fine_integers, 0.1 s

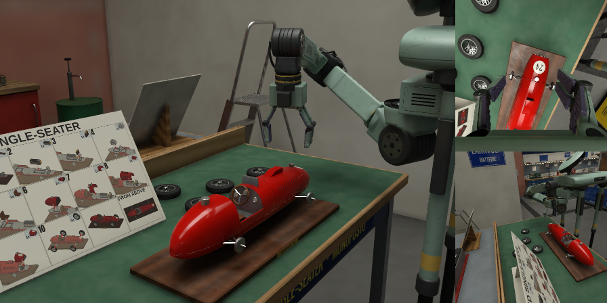R 460 217 187, 2 -8 -100, -96 -27 0, 92. Base. Camera -127 1238 508, 58 -76 -29, -80 -61 -1
46043,21674,18655,24650,-18621,957,9195,0,0,0

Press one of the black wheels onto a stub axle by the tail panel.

47671,21465,17885,25744,-16441,1952,10800,-2,14,1
